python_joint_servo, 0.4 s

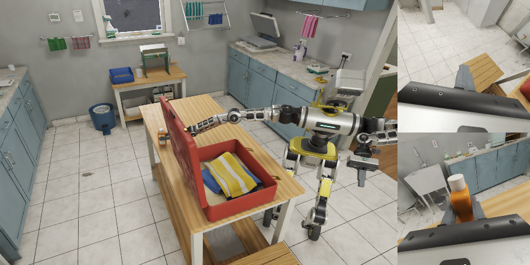R joints 70 80 -148 27 -34 -21 17, 253 -953 914, 39 -91 -17, -92 -39 0, 31. L joints 129 39 -118 139 53 -77 -72, 441 130 1036, 82 1 -58, 1 -100 0, 0. Torso joints 359. Base. Camera 1387 -281 1818, -78 -28 -56, -34 94 -1
right.servo_j([1.225, 1.391, -2.575, 0.466, -0.594, -0.359, 0.299])
right.gripper.move(0.031)
left.servo_j([2.259, 0.683, -2.063, 2.423, 0.920, -1.336, -1.260])
left.gripper.move(0.000)
torso.move(0.359)
base.move(0.000, 0.000, 0.000)

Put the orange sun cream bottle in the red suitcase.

right.servo_j([1.632, 1.648, -2.367, 0.788, -0.545, -0.362, -0.404])
right.gripper.move(0.029)
left.servo_j([2.256, 0.683, -2.065, 2.424, 0.915, -1.337, -1.257])
torso.move(0.361)
